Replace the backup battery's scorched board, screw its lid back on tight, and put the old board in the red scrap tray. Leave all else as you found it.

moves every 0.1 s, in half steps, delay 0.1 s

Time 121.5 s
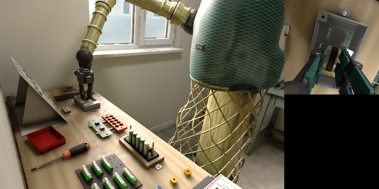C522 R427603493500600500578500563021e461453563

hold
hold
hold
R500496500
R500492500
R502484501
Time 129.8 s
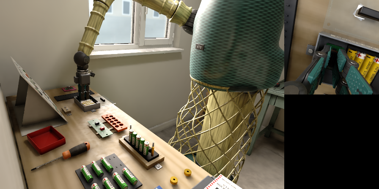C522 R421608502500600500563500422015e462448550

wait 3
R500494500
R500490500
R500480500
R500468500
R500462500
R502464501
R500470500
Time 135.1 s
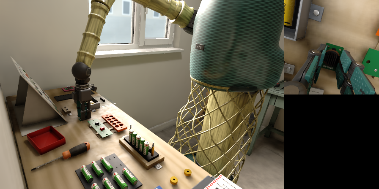C522 R435612454500600500563500423030e466453511

R502480501
R502460501
R499442502
R493434512
R485438528500500500503
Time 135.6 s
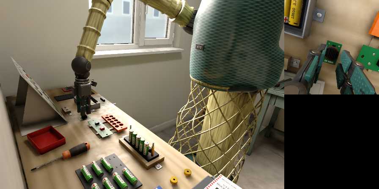C522 R435604455500600500563500423030e468447514

R469456554e496474563
R454476578500500500504e486492578
R446492593e484502586
R444500602501498498500e484510586
R443500603e485514587
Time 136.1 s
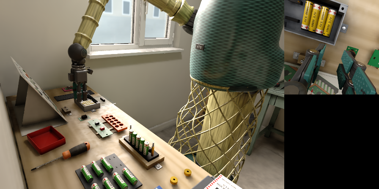C522 R425594471500600500563500423035e466440532

R440498604502498501504e489514585
R441500607e492516584
R442500605e494518583
R441500602500500500503
R443500603500500500505
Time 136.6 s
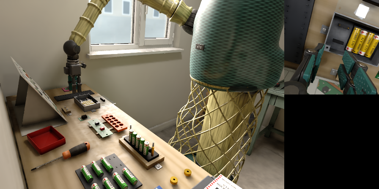C522 R408594500500600500565500424039e463445556

R442498605
R440498604502498501500e503526572
R440500604e502532569
R443500603502500501505e505532564
R445502600
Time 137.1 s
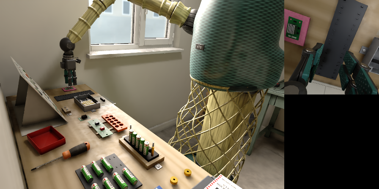C522 R391594529501600500566499424044e463452577

R449506591
R459514569501498503500
R474522545
R489524521
R497518505
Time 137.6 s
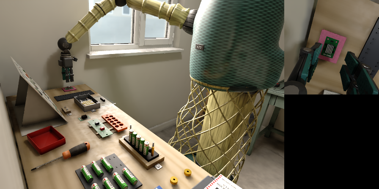C522 R379597550500600500566500425049e463462587

R502510496
hold
R501498498500500500500
hold
R501500498500500500495
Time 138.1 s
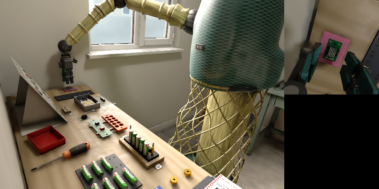C522 R378600551500600500566500425049e463464587

R501504498500502500500
R503510499500504500486
R502522501500506500500
R500530500500506500497
R500532500500504500500e493524496
